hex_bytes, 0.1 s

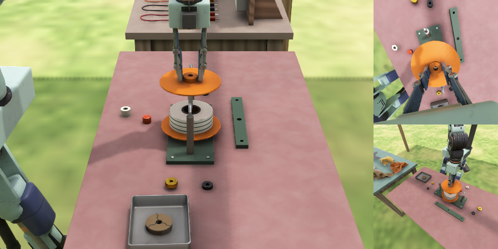R 4 622 1331, 1 100 0, 100 -1 -2, 37. Base. Camera 805, 0 50 86, 100 1 0

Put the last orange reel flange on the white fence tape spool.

801800842800800800FFD800800800
